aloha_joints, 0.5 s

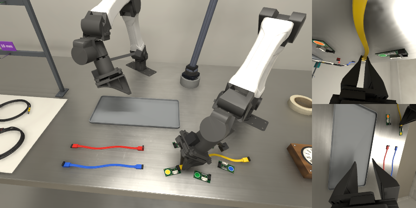R joints 22 19 90 60 66 54, 366 -63 120, 1 45 -89, 49 78 40, 44. L joints 1 5 132 6 68 -27, 426 249 13, 55 -39 -74, 58 82 0, 13. Camera 713 364 512, -59 -49 -65, -65 76 2
[0.013, 0.094, 2.305, 0.098, 1.180, -0.472, 0.17, 0.391, 0.325, 1.565, 1.052, 1.145, 0.945, 0.59]

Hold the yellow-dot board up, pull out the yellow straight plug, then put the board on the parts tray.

[0.017, 0.038, 2.246, 0.229, 1.177, -0.475, 0.04, 0.544, 0.532, 1.356, 1.087, 1.060, 1.318, 0.59]
